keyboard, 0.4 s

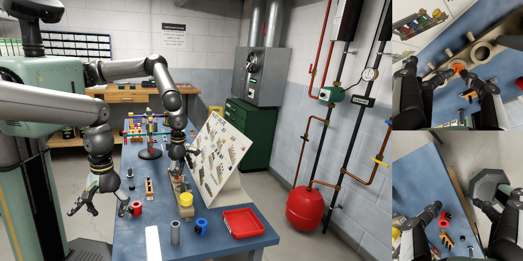R -246 478 549, 1 100 0, -100 1 3, 61, tips 0 -41 144, 23 100 131, 0 38 146, -23 102 129. L -53 497 815, 2 100 1, -43 2 -90, 10, tips 0 14 144, 23 -82 144, 0 -14 146, -23 -82 144. Base. Camera 564, 2 35 94, 100 -5 0

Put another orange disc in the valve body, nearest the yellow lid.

L> d10 r51 w46 q10 z23 thumb 0 8 1 index 0 -16 -12 middle 0 -7 0 ring 0 -16 -12
